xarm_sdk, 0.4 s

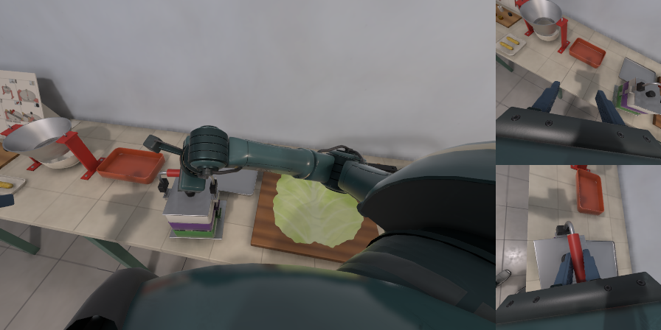R 467 -61 225, 59 19 -79, 76 -46 46, 19. L 493 276 311, 66 -26 -71, -38 -93 -1, 68. Base. Head -29 47. Camera 99 -39 613, 60 -33 -73, -48 -87 0
right.set_servo_cartesian([466.7, -61.5, 225.1, 149.6, -24.4, 72.8])
right.set_gripper_position(147)
left.set_servo_cartesian([493.0, 276.1, 310.8, -179.5, -45.1, -22.5])
left.set_gripper_position(526)
base.move(0.0, 0.0, 0.0)
head.move(-29.0, 46.9)

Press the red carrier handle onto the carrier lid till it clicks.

right.set_servo_cartesian([467.0, -61.6, 224.3, 150.3, -24.5, 72.5])
right.set_gripper_position(294)
left.set_servo_cartesian([492.8, 276.0, 310.6, -179.5, -45.1, -22.5])
base.move(-0.1, 0.1, 0.0)
